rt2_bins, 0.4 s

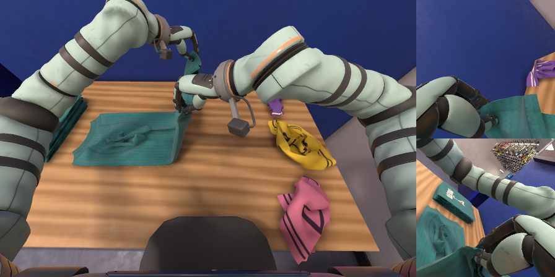R 386 52 1094, 16 32 -93, 41 84 36, 0, tips 15 39 102, 19 48 106, 4 43 103. L 613 51 1093, 28 -23 -93, -71 60 -36, 0, tips 16 -37 102, 18 -49 106, 8 -48 105. Base. Head 0 48. Camera 148 1 1335, 55 0 -84, 0 -100 0

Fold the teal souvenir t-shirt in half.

0 128 136 130 130 127 129 255 128 128 128 128 128 128 128 128 128 127 135 130 126 127 128 255 128 128 128 128 128 128 128 128 128 128 128 128 128 128
